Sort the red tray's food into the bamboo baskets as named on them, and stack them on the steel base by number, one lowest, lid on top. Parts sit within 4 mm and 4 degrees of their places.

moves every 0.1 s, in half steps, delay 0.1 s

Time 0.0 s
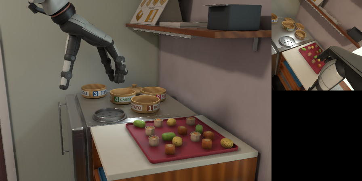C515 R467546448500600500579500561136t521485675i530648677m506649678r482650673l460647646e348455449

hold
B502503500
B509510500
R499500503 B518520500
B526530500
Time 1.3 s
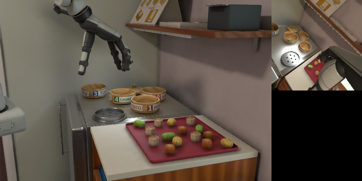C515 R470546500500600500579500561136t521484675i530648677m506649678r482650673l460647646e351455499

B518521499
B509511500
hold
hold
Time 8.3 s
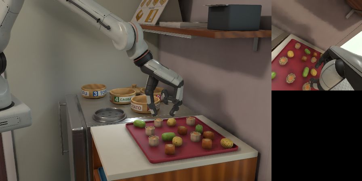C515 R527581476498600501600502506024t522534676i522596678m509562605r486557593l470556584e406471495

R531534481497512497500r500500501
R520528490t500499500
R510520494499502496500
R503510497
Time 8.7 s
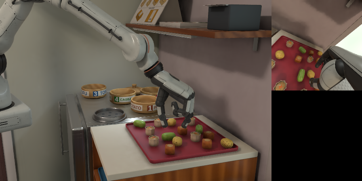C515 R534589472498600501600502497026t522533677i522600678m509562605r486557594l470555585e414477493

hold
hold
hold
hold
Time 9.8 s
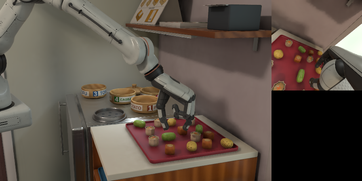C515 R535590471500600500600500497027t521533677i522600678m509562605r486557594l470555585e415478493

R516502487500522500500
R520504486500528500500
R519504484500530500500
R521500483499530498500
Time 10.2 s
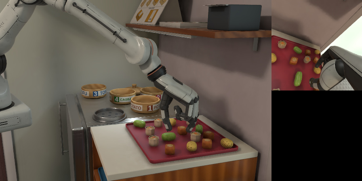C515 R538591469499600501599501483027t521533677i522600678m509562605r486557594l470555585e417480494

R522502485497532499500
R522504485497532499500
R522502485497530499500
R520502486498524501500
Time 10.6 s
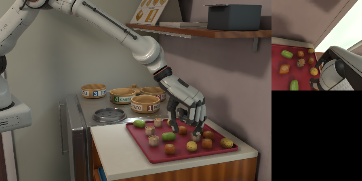C515 R543592465500600501592501460027t521533677i522600678m509562605r486557594l470555585e421483495

R516500487497518499500
R507500491
hold
R498498501
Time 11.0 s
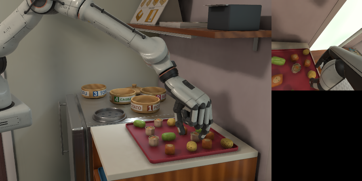C515 R547593462500600500585500448027t521533677i522600678m509562605r486557594l470555585e424487495

hold
R498502501500498500500
R497516497500488500500
R495530493500476500500
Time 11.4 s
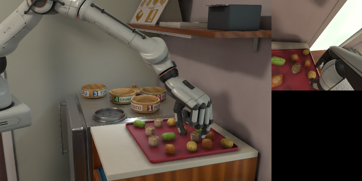C515 R547593462500600500586500448027t521533677i522600678m509562605r486557594l470555585e424487495

R495536493500468500500
R497528497500470500500t500504500i500496500
R497518499501482497500t500506500i500494500
R498506501501494497500t500506500
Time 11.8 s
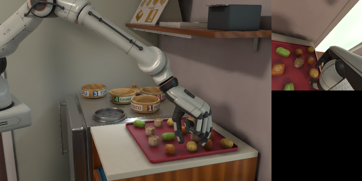C515 R547601461499600500594501467026t522533677i522599678m509562605r486557594l470555585e425490492

R498500501t500505500i500494500
R498498501t500504500i500494500
Rt500505500i500494500
Rt500502499i500497499r500500499
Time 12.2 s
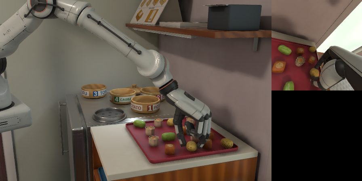C515 R547602461500600500595500470016t522540677i522593679m509562605r486557594l470555585e426490491

Rt500506498i500493498m500500497r500500496l501501497
Rm500500495l501501496
R498494501t500508498i500492498r500500496
R498478501i501493498m500500495r500500496l501501496
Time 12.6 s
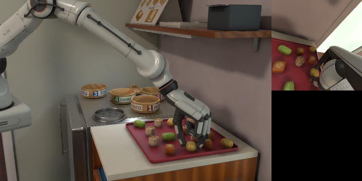C515 R547602461500600500595500470015t522540676i522591678m509562602r486557590l470556582e426490491

R498460501m500500496r500500496
R497446503t500507499m500500496r500501496l500501497
R494442513m500500496r500501496l500500497
R486446540500498500500m500500496l500501497
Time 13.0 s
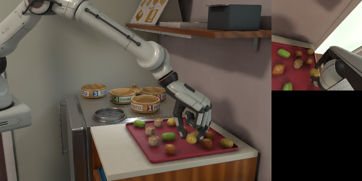C515 R547593462500600500595500470015t521540677i522591678m509562597r486558586l470558578e424487492

R478456569500496500500m500500496r499501497l500501497
R469474592500494500500
R467488601501492502500m500501498r499502498
R466496604501492502500
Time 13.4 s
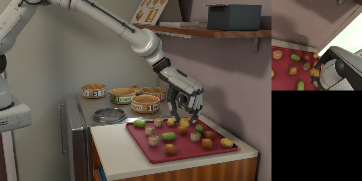C515 R542586478501600500596499473015t521540677i522591678m509562592r486558582l469559574e417479498

R466496604501492502500
R465498606501492502500
R465498606501492502500
R463498607501492502500
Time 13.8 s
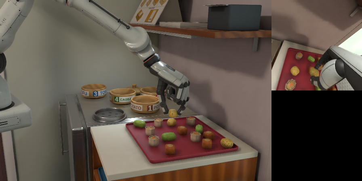C515 R535586500500600500598500478016t521540677i522591678m509563591r485560582l469559574e411473506

R465498606501492502500
R466498604503492501500
R465498606503492501500
R465498606500492500500
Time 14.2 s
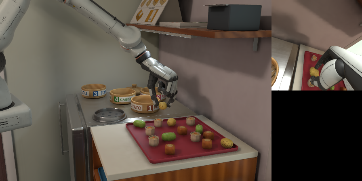C515 R528586524500600500599500484016t521540677i522591678m509563591r485560581l469559574e406470514

R465498606500492500500
R466500604503494501500
R463500603503492501500
R465498602501492502500
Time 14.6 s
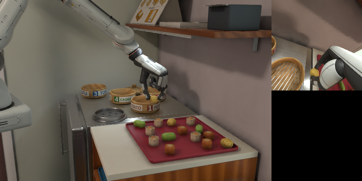C515 R520586547500600499599499489016t521540677i522591678m509563591r485560582l469559574e402468522

R466498599501492502500
R471500589
R475498572503496501500
R482498552
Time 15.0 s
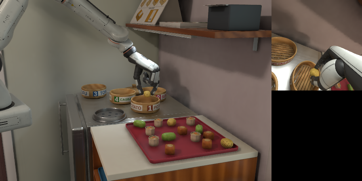C515 R514586568500600499600500494016t521540677i522591678m509563591r485560581l469559574e400468529

R487498533
R493500516
hold
hold
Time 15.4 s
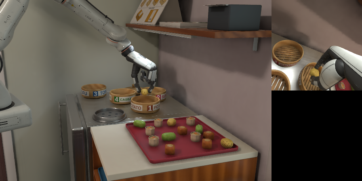C515 R512586574500600500600500495016t521540677i522591678m509563591r485560581l469559574e399468532

hold
hold
hold
R499498496
hold
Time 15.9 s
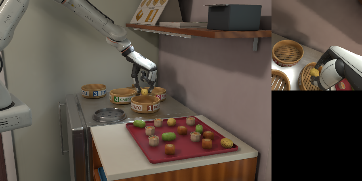C515 R512586574500600500600500495016t521540677i522591678m509563591r485560581l469559574e399468531

hold
hold
R500518500
R503536501
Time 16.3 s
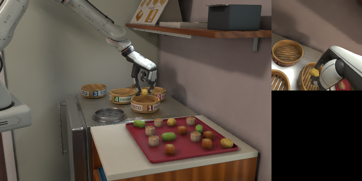C515 R512586574500600500600500495016t521540677i522591678m509563591r485560581l469559574e399468531

R500546500
R497542499
R497536499
R497526499t500506499i500495499
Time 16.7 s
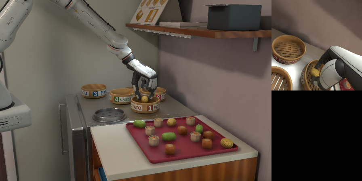C515 R512596574499600500600501495016t521540677i522591678m509563591r485560581l469559574e403471533

R497514499t500502500i500498500
R499506498t500499500i500501500
R499502498i500501500
Rt500498500i500502500
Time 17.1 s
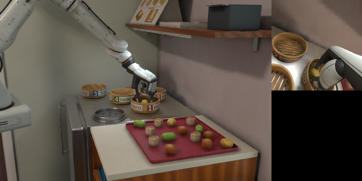C515 R512599574500600500600500495018t521539677i522593678m509563591r485560581l469559574e405473534

Rt500498500i500502500
Rt500496500i500503500
Rt500498500m500498504r500498503l501498503
Rm500499507r500498506l501497504
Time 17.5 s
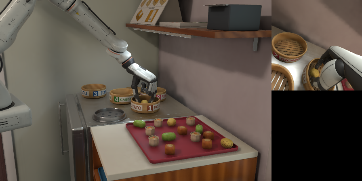C515 R512599574500600500600500495022t521536677i522595679m509563591r485560582l469559574e405473534

R500496500m500499505r500499505l500499503
R500480500m500500503r500500503l500499502
R499462498t500499500i499501500m500500503r500500503l500500502
R502450493t500497500i499503500l501500502
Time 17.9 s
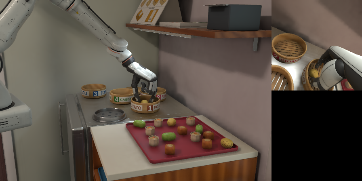C515 R512597574500600500600500495022t521536677i522597679m509561597r486558587l469556578e405473534

R509452484m500500503r500500503l501500502
R523464461497496499500m500500503r500500503l501500502
R537476436497492497500i500501499m500500503r500500503l500500502
R548488419496486495500m500500503r500500503l500500502
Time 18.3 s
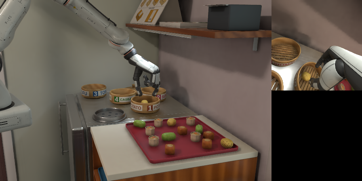C515 R516588568501600499600499497026t521533677i521600679m509561601r486558591l469556581e402470531

R551494411495482493500m499500503l500500502
R551498411495482493500m499501503l501500502
R551498411493482494500
R547496417493482492500m500501501
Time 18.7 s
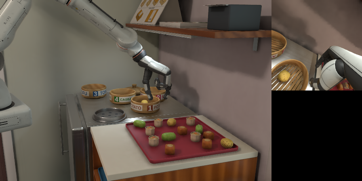C515 R527587549504600496599496510027t521533677i521601678m509561605r486558593l469556584e406471523

R542496426494484491500
R537498431495486493500
R538498433493486494500
R535500435493486494500
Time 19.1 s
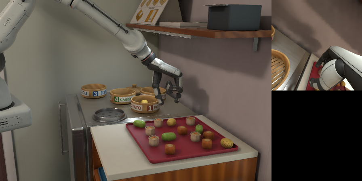C515 R537587533509599492597493523027t521533677i521601678m509562605r486558593l470556584e411473517

R536498432495486493500
R537498430495486493500
R540498428493484494500
R545500422493482494500
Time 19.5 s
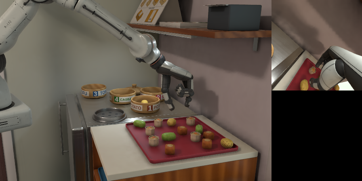C515 R546587518514598489594490534027t521533677i521601678m509562605r486558593l470556584e416477511

R550498414495482493500
R550498409494480491500
R552498409493480492500
R551498411493480492500
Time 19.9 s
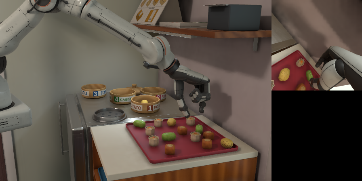C515 R558587499520597487587488548027t521533677i521601678m509562605r486558593l470556584e424486502

R551498411494480491500
R547500413494482491500
R547504417494484491500
R541508430495486493500
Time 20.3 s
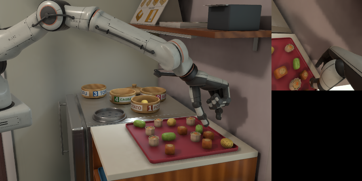C515 R570588480527595486578487561027t521533677i521601678m509562605r486558593l470556584e432500491

R535514441496490495500l500499501
R522518459
R511518479
R505510491
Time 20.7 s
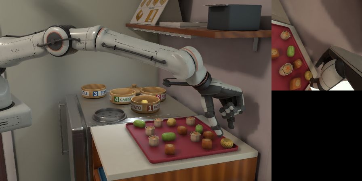C515 R577592468529595486574487566027t521533677i521601678m509562605r486558593l469555585e439520484

hold
R497496499499500498500
hold
hold
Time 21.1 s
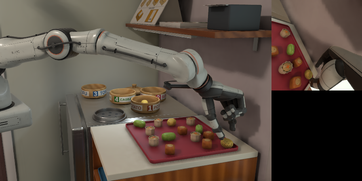C515 R577593468530594486574486566027t521533677i521601678m509562605r486558593l469555585e439523483

hold
hold
R497496503
hold
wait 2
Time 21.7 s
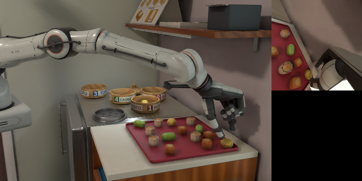C515 R577592468530594485574486566027t521533677i521601678m509562605r486558593l469555585e439522483

R499516503500504500500
R501534504500508500500
R501538504500508500500
R499528503499508498500t500504499i500498500
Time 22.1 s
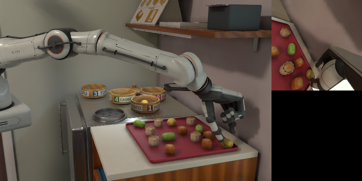C515 R578597468529594485576487563027t521533677i521601678m509562605r486558593l469555585e439523484

R496518501499506498500t500506499i500496500
R496508501t500506500
Ri500496500
Rt500503500i500496500
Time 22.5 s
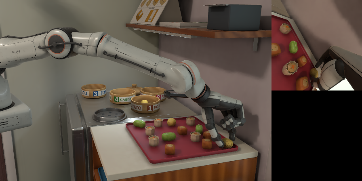C515 R578602468529594483579486560021t521538676i522599678m509562605r486558593l469555585e439522485

Rt500504500i500496500
Rt500504500i500496500
Rt500504500i500496500
Rt500500499i500499500
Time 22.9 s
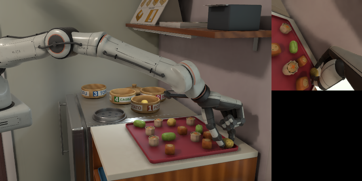C515 R578602468529594483579486560016t521541677i522595678m509562605r486558593l469555585e439522485

Rt500504499i500495499m500500498r500500498l501501498
R498496501t500505498i500494498m500499495r500500496l501501496
R498492501t500506499r500500496
R498478501t501506499m500500495r500500496l501501496
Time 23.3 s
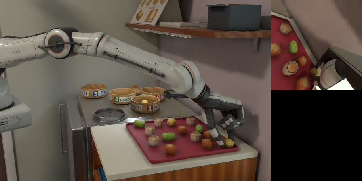C515 R578602468529594483579486560014t521542676i522594678m509562603r486558592l470556583e440523485

R496462501m500500495r500500496l501501496
R496450501r500501496
R493444505m500500496r500501496l500501497
R483440522501498502500m500500496r500501496l500501497
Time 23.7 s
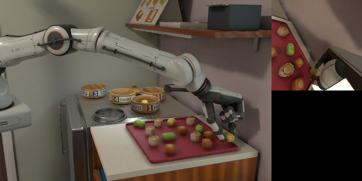C515 R578595468529594483579486560014t521542676i521594678m509561597r486558586l470557578e439519485

R472440543501496504500
R459454566503496507500m500501497r499501497l500501498
R447472579504494509500
R442488587504492511500
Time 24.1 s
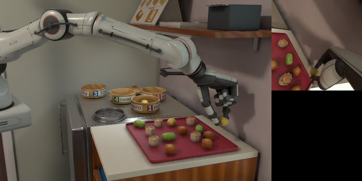C515 R573583477527595485578487562014t522542676i521594678m509562592r486559582l469558575e435506489

R443494589504492511500
R443498589504492511500
R442498587504492511500
R443498589504492511500
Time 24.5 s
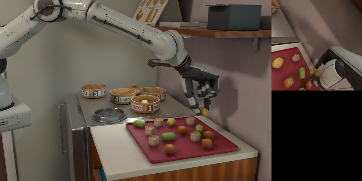C515 R561582496522597489575491566014t522542676i521594678m509562591r485559581l469559574e428492496

R443498589504492511500
R443498589504492511500
R443496589504492511500
R445496588504492511500
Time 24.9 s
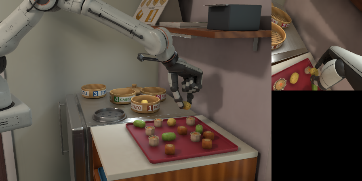C515 R548582516516599492571494570014t522542676i521594678m509562591r485559581l469559574e422484504

R445498588504492511500
R445498588504492511500
R445498588504494511500
R444498587506494510500t499506499i501494499m500501500r500501500
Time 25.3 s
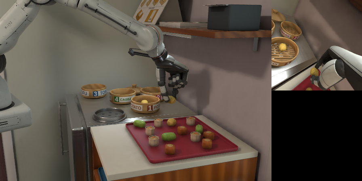C515 R536582536508600496568497574014t522542676i521594678m509562591r485559581l469559574e417478510

R444500587506492510500
R446504581504492509500
R452508575503494507500
R464514557
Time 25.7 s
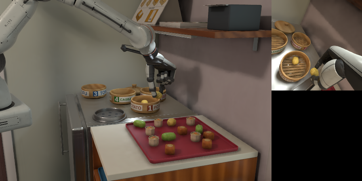C515 R524583555502600499564500577015t520543677i522594678m509563591r486560582l469559574e413475516

R475524536
R487536516
R493544505
R497544499
